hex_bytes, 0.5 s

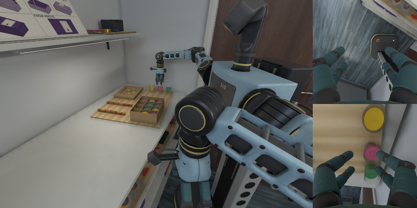R 34 446 1221, 0 100 -1, 25 1 97, 43, tips 19 -30 131, 19 30 131, -19 30 131, -19 -30 131. L 75 346 211, 0 100 0, -8 0 100, 76, tips 19 46 131, 19 -46 131, -19 -46 131, -19 46 131. Base. Camera 555, 0 48 88, 100 -1 0

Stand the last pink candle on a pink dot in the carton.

80786F7FF8008008009CB8008008008008008008008008008008008008008057FF80080080051B800800800800800800800800800800800800800800800
